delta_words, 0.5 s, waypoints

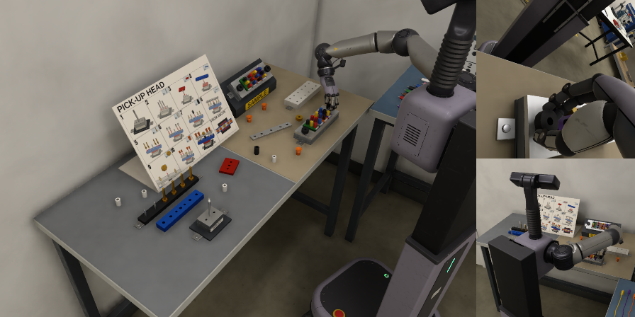R 354 934 1396, 0 100 1, 21 0 -98, 19, tips 11 22 105, 20 54 105, 4 54 106, -9 36 47. Base. Camera 1833, 0 65 76, 100 0 0

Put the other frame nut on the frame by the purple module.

R right 1 cw 7 open 14t501493500i500508500m500510499r500499504 B500500500
